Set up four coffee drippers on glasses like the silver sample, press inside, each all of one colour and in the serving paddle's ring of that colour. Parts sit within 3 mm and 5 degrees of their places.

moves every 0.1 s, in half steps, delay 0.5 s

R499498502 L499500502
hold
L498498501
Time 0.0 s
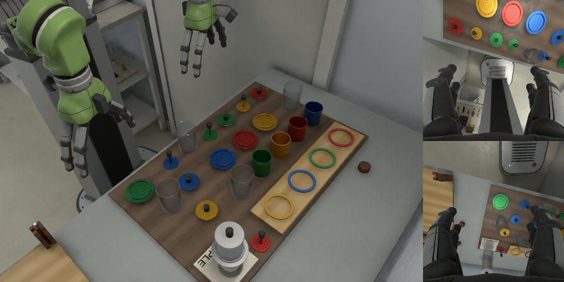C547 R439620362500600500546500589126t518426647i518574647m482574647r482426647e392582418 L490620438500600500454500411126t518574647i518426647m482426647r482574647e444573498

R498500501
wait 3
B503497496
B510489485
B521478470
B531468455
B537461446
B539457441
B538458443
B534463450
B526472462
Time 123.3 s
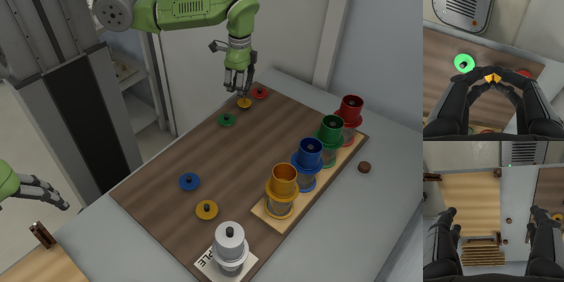C547 R414620316500600500569500572126t518426647i518574647m482574647r482426647e384582383 L513654444500600500546500589000t518508645i518494644m482486646r482512646e437592454

L515462400
L515462400
L515462402
L515460402
L515460402
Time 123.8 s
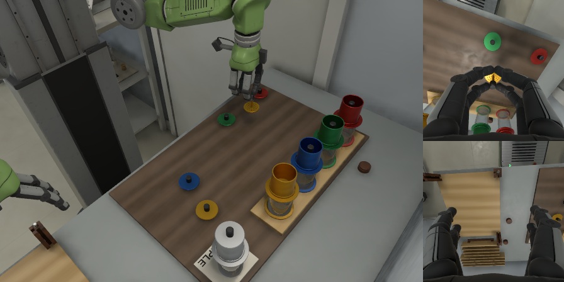C547 R414620316500600500569500572126t518426647i518574647m482574647r482426647e384582383 L517639420500600501546499589000t518508645i518494644m482486646r482512646e450592454

L515460402
L515460402
L513460402e543458431
L513464402e542458430
L513472409e537464433
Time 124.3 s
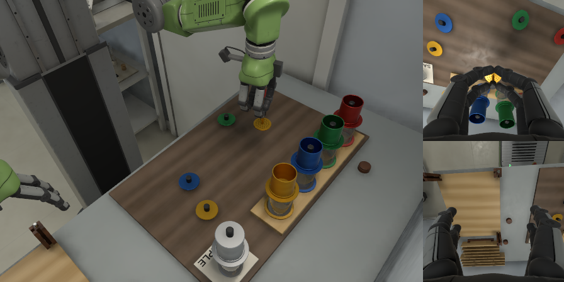C547 R414620316500600500569500572126t518426647i518574647m482574647r482426647e384582383 L521629393500600501546499589000t518508645i518494644m482486646r482512646e466588442

L513484421
L509500445
L504512472
L502512491
L501506502
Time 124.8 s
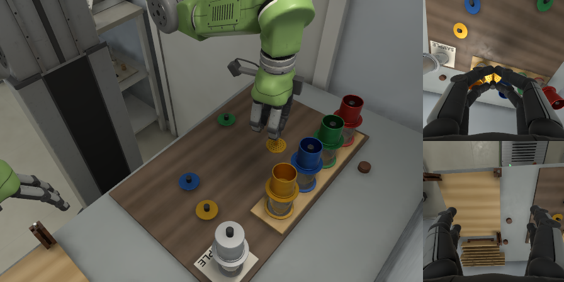C547 R414620316500600500569500572126t518426647i518574647m482574647r482426647e384582383 L525619367500600501546499589000t518508645i518494644m482486646r482512646e478579423

hold
hold
hold
hold
hold
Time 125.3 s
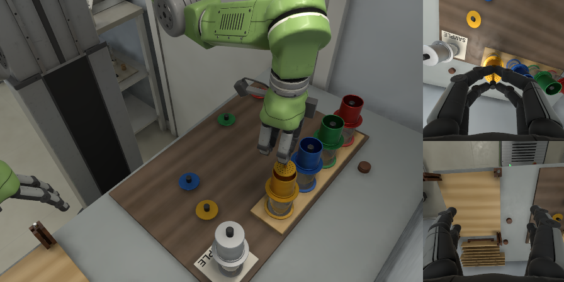C547 R414621316500600500569500572126t518426647i518574647m482574647r482426647e384582383 L527619353500600501546500589000t518508645i518494644m482486646r482512646e483576413

hold
L499506502
L499514502
L499520502
L499526502
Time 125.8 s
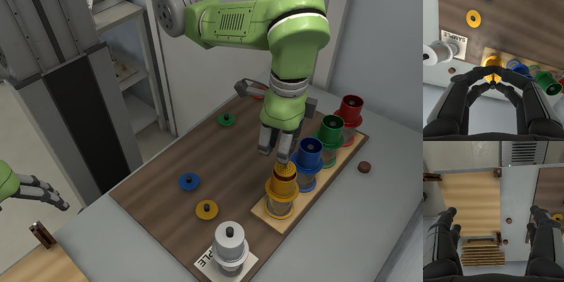C547 R414620316500600500569500572126t518426647i518574647m482574647r482426647e384582383 L527620354500600500546500589000t518508645i518494644m482486646r482512646e482576414

L499538502
L499550502
L499540502
L499524502
Lt500501500i500499500m500505498r500495498
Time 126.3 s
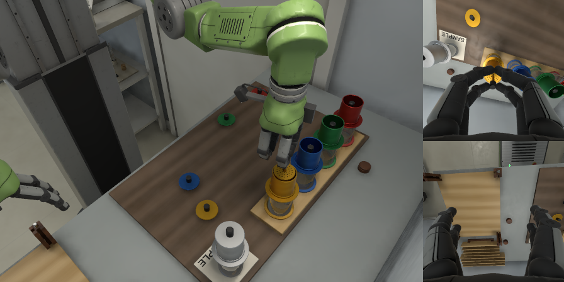C547 R414620316500600500569500572126t518426647i518574647m482574647r482426647e384582383 L527623354500600500546500589000t518508645i518494644m482486646r482512646e482577414

L499502502t500505501i500494501m500501499r500500499
Lt500508501i500491502m500498500r500503500
Lt500507501r500504500
Lt500504501m500498501r500503501
Li500497501
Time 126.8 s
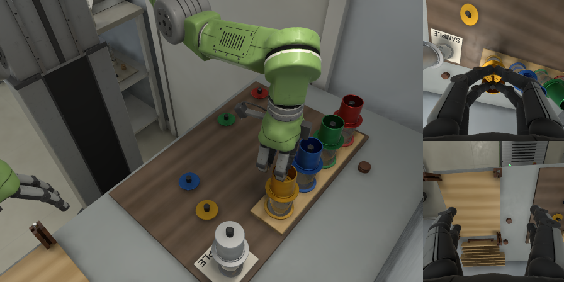C547 R414620316500600500569500572126t518426647i518574647m482574647r482426647e384582383 L527632354500600500546500589000t518508645i518494644m482486646r482512646e481581415

hold
hold
hold
hold
hold
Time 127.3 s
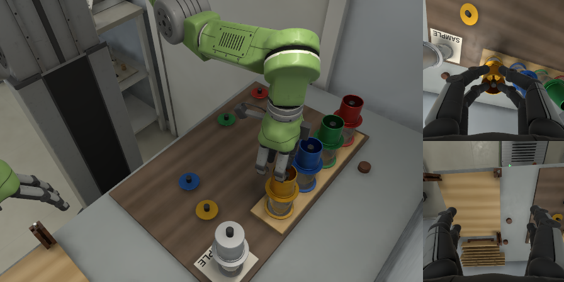C547 R414620316500600500569500572126t518426647i518574647m482574647r482426647e384582383 L527633354500600500546500589015t518516646i518485646m482484647r482516646e481581415

L499480502
L492466502t500503500i500497500m500498500r500502500
L465472502
L434492502t500502500i500498500
L418522503m500499500
L415550502r500501500
L415566502
L417568501
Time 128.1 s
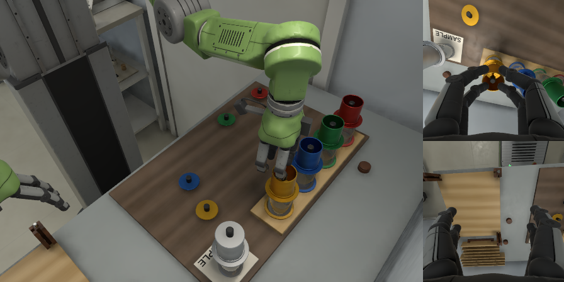C547 R414620316500600500569500572126t518426647i518574647m482574647r482426647e384582383 L527630354500600500546500589016t518516647i518484647m482484647r482516647e481580415

L418570503
L420570502
L430568503
L444562502
L463550502
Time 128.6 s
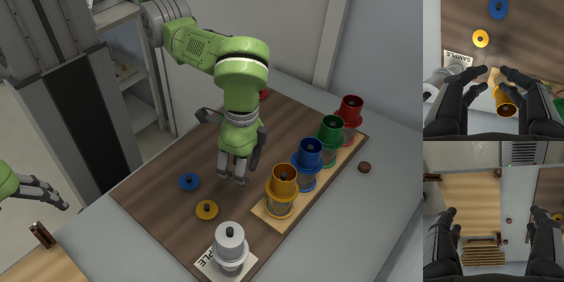C547 R414620316500600500569500572126t518426647i518574647m482574647r482426647e384582383 L509635354501600500546500589021t518519647i518482647m482482647r482518647e471587421

L482536503
L494518502
hold
hold
hold
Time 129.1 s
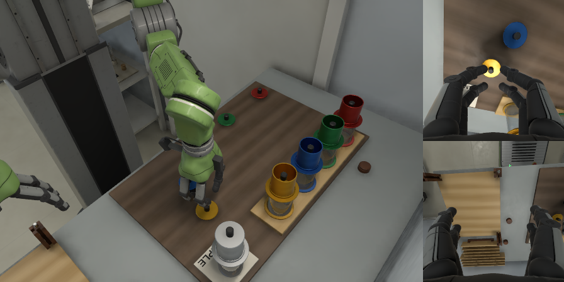C547 R414620316500600500569500572126t518426647i518574647m482574647r482426647e384582383 L488655354500600501546499589021t518518647i518482647m482482647r482519647e462593427

hold
hold
L501500504
hold
hold
hold
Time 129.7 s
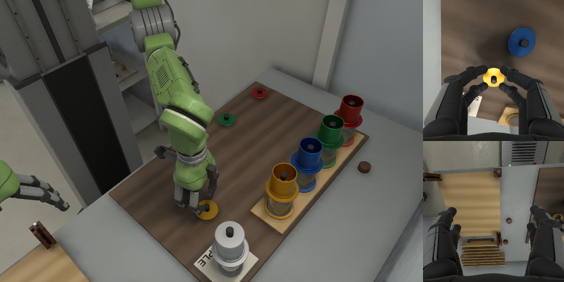C547 R414620316500600500569500572126t518426647i518574647m482574647r482426647e384582383 L485660354500600500546500589021t518518647i518482647m482482647r482519647e462594427

L501514502
L501528502t500497500i500503500m500504500r500497500
L499528504t500495500i500505500m500506500r500494500
L499516502t500495500i500505500
Lt500495500i500505500m500506500r500494500
L501500502t500495500i500505500m500501500r500498500
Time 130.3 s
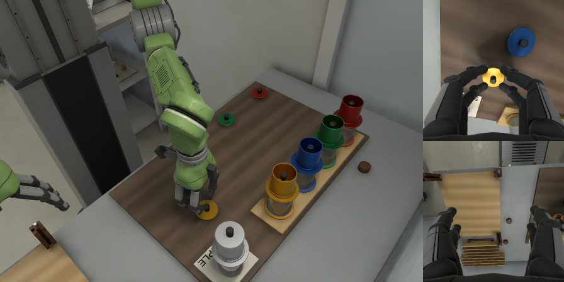C547 R414620316500600500569500572126t518426647i518574647m482574647r482426647e384582383 L486660354500600500546500589021t518518647i518482647m482482647r482519647e462594428

L501500502t500497498i500504498m500506497r500494497
Lt500497498i500507497m500509496r500491496
L499496502t500498498m500510496r500491496
L498480501
L500462500
